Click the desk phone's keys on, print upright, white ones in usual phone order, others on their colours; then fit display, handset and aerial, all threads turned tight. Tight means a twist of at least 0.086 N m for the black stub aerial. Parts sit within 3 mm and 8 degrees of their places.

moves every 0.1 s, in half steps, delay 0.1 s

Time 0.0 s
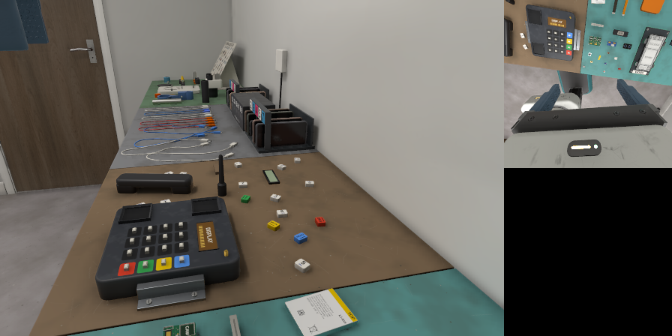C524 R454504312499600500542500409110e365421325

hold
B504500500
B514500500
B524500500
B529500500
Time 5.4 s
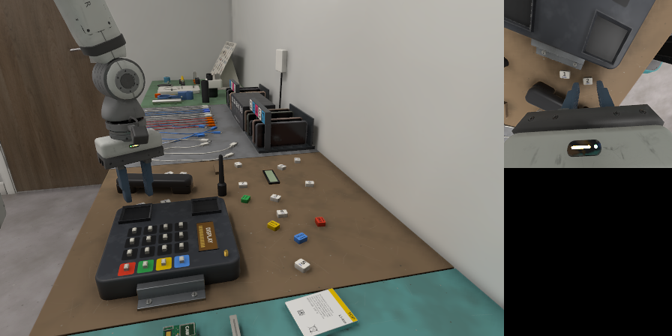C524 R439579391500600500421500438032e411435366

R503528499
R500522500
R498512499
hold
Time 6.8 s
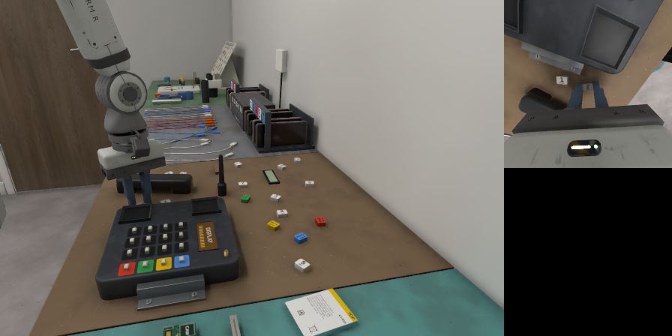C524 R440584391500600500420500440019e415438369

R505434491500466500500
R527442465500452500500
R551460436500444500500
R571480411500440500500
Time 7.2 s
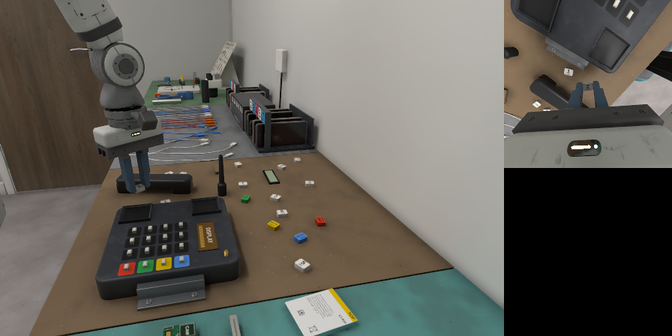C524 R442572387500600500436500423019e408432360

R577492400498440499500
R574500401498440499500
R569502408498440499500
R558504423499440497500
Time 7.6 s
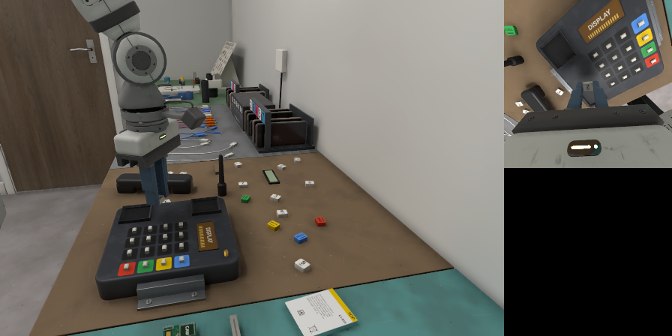C524 R459569365499600501481501402019e415432346

R546506442499442497500
R527512467498456499500
R512518485498474499500
R501514496498488499500
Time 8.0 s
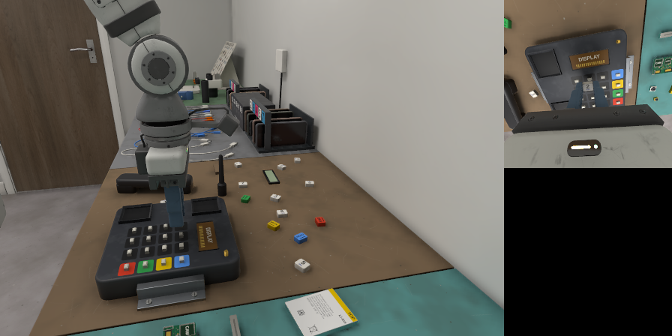C524 R467571355499600501517501401019e420434343

hold
hold
R500500500
hold
R502506501
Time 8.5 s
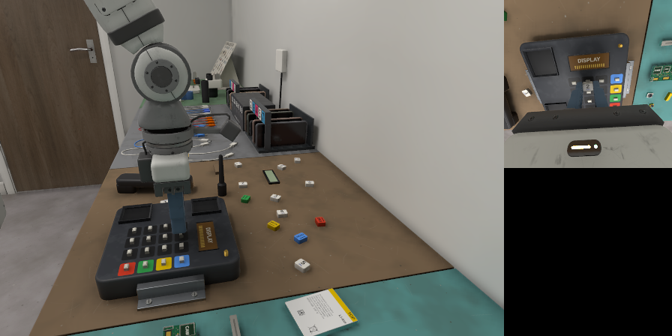C524 R467573355500600500520500402019e421434343

R502512501
R502512501
R500508500
R498508499
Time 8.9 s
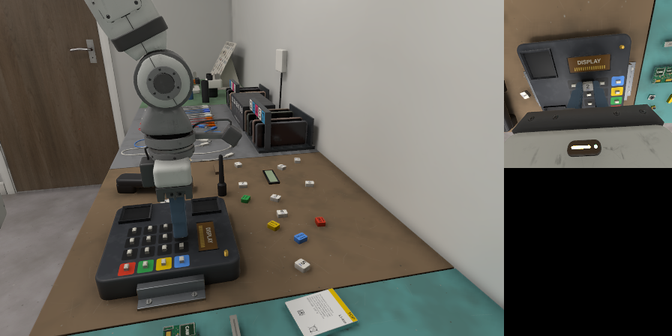C524 R468575355500600500520500402019e423435344

R500510500
hold
R500502500500500500500
hold
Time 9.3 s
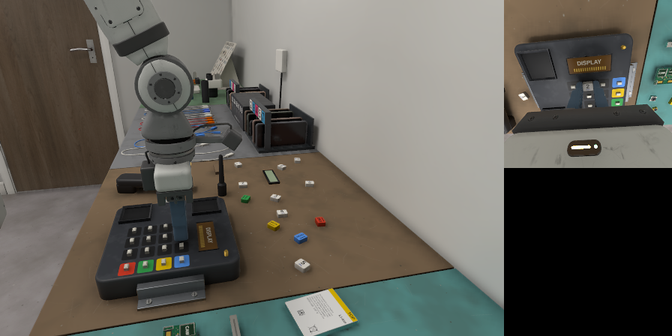C524 R468576355500600500520500402019e424436344

hold
R498500499500500500510
R498500499500500500504
R498494499
R500484500
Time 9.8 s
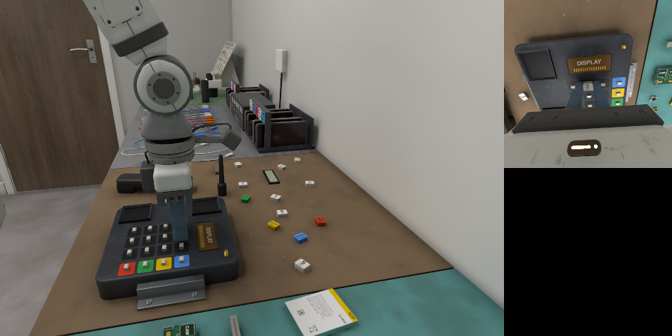C524 R468576355500600500520500402029e424436344

R499482508
R496490524
R496502528
R499510515
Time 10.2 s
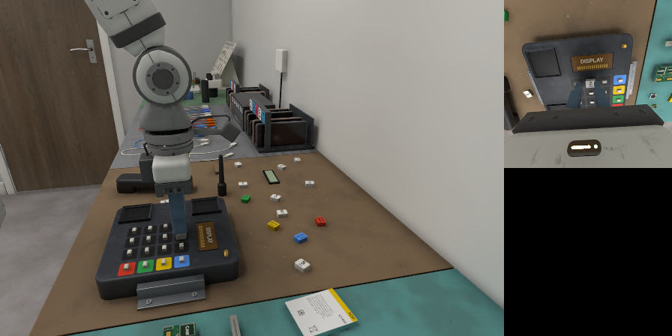C524 R467573357500600500520500402023e421435344

R499518502
R500526500
R498530499
hold
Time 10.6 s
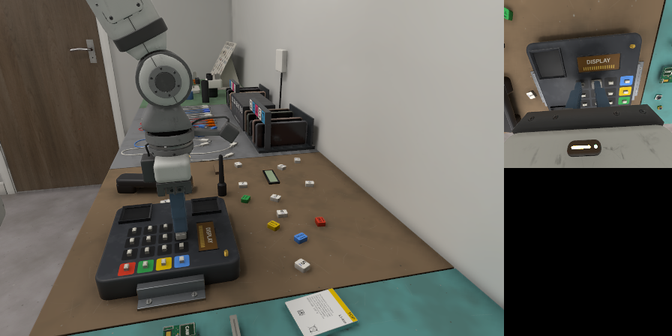C524 R467575359500600500520500402023e423436346

R498522499
R498508499
R498502499
R498500499
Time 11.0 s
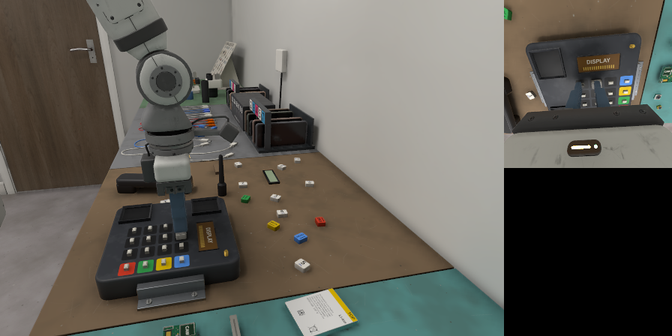C524 R467575359500600499520499402023e422436346

hold
hold
R503490497
R512480496500500500509
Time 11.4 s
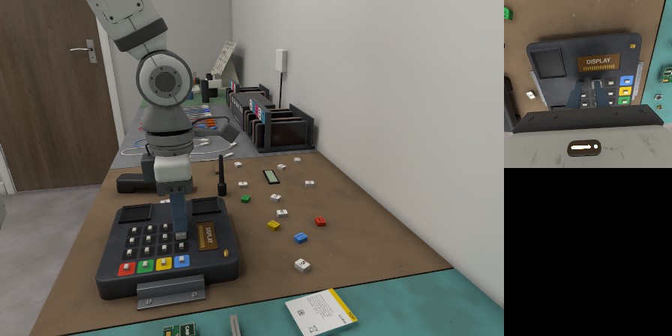C524 R467575359500600500520500402023e422435346

R535480491500494500500
R559486483500486500500
R584492475500480500500
R601494468500476500500
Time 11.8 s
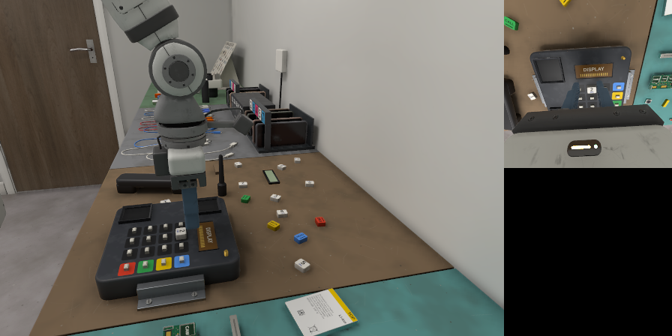C524 R476571356500600500527500404032e426437343

R610498467500474500500
R612502466501474498500
R607510469499476497500
R596518471498476499500
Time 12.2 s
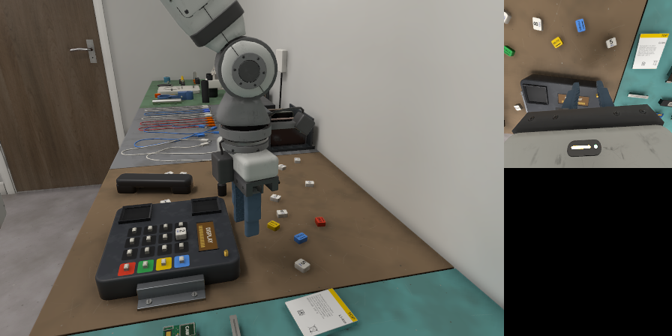C524 R497571350499600501542501409032e435443340

R574528478498474499500
R552534485501476498500
R528530493501484498500
R511522498501490498500
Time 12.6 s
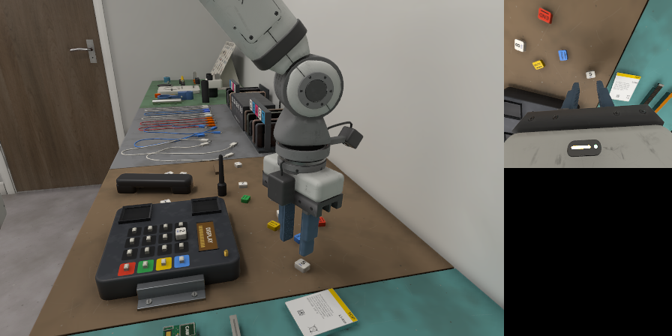C524 R514577345500600500559501420032e448455338

R503512499
hold
hold
hold
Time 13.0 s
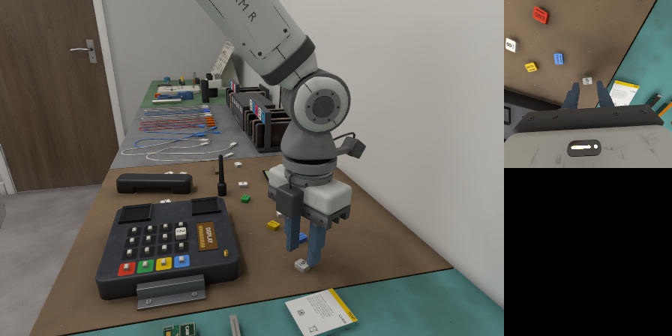C524 R515579345500600501562500421032e448456338

R501512503498496499500
R502526505498492499500
R502528505
R500520500
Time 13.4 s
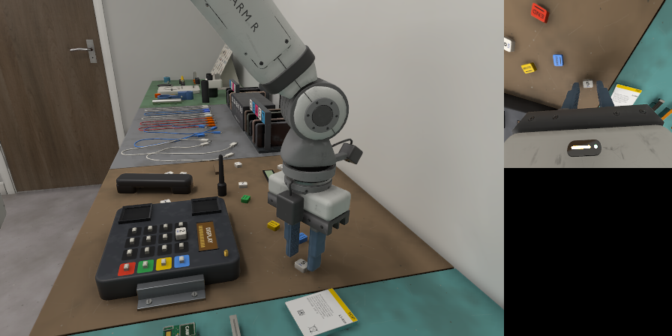C524 R516584346500600500565500424032e450459339

R498510499
R500504500
hold
R500498500500500500484
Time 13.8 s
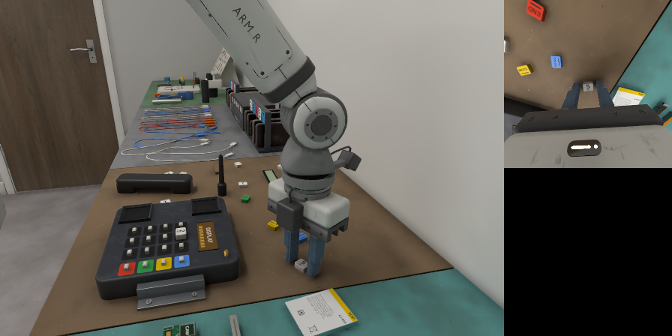C524 R515585346500600500565500424032e451459339

hold
hold
hold
R500500500500500500494
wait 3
R500488500
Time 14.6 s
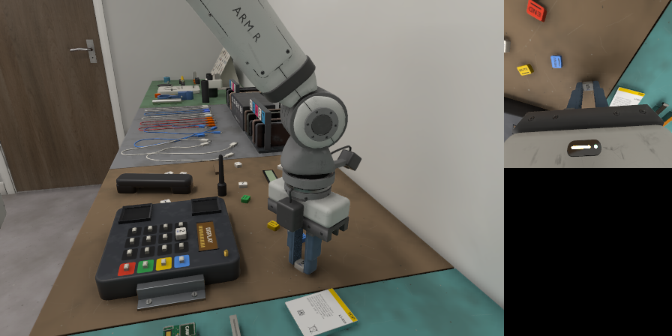C524 R515585346500600500565500424019e451459339

R496472499500502500500
R482452502500508500500
R462442505502514501500
R426444511502522501500
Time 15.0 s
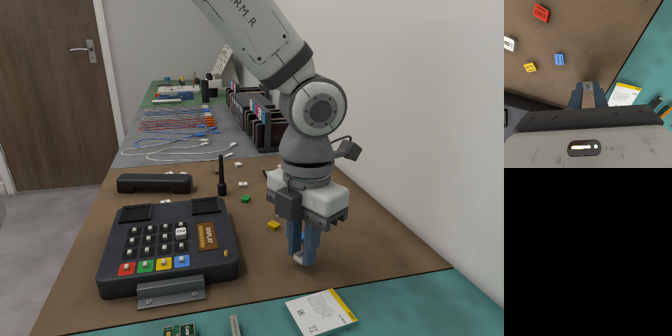C524 R513578346501600500561500421019e445452339

R394456517499526502500
R374472520499526502500
R367488520499526502500
R372498519500526500500
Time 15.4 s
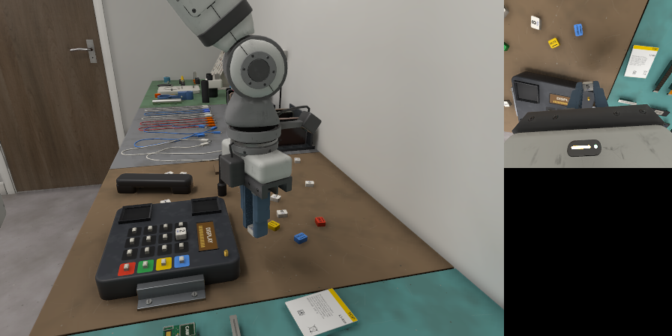C524 R494570349501600500548500412019e433441340

R382504519502526501500
R403508516501526503500
R426510511501526503500
R452512508499520502500
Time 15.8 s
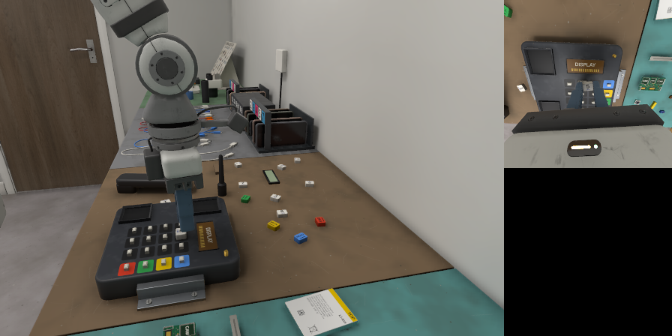C524 R467570353500600500527500404019e418432342

R473510505500512500500
R489508502
hold
hold
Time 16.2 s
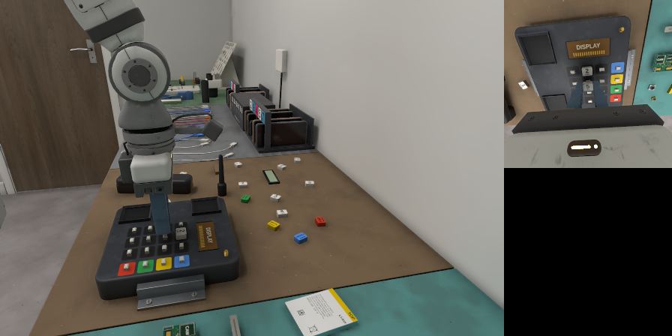C524 R461572354500600500520500402019e418432343

hold
hold
R500504500
R501510498
R501512498
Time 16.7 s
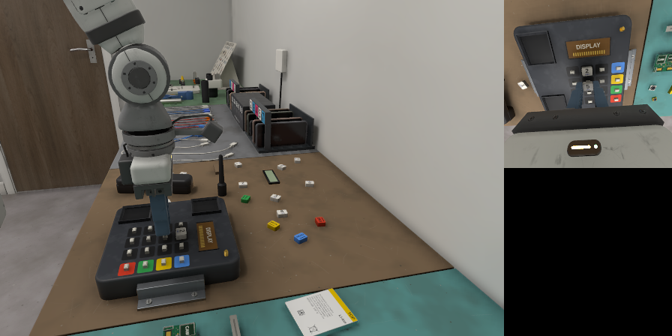C524 R461573354500600500520500402019e419433343

R500510500
R500508500
R500508500
R500508500
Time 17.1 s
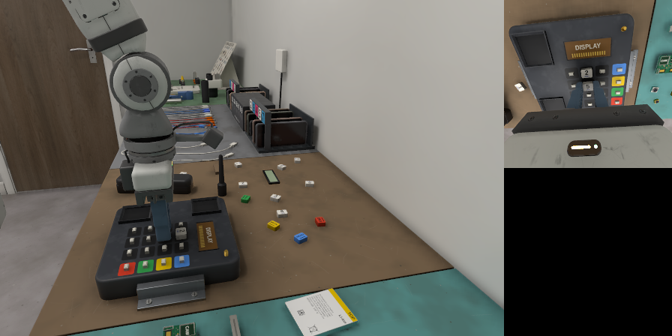C524 R462575354501600500520500402019e420434343

hold
hold
R498502499500500500510
R498502499499500502504
R498500499
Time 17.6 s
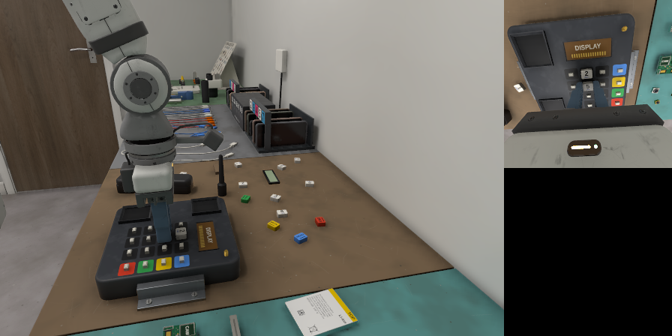C524 R461576353500600500520500402024e421434343

R502488501
R501480504
R496484516
R494496528
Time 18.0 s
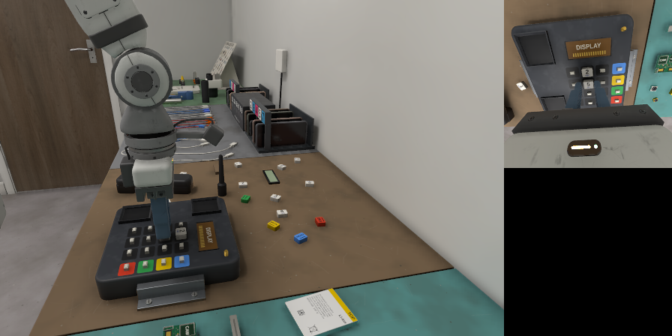C524 R461573355500600500520500402023e418433344

R496506522
R499514508
R500522500
R501528498
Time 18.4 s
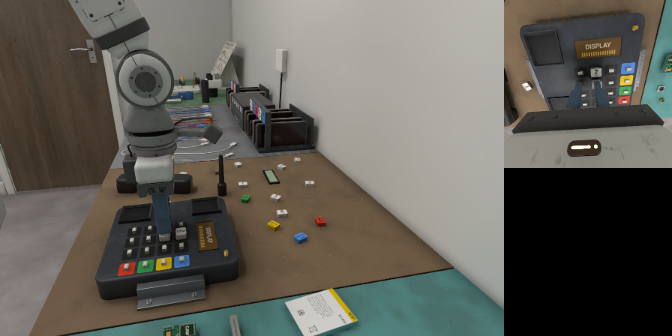C524 R461575358500600500520500402023e419434345

R501530498
R500528500502500501500
R500514500
R498502499
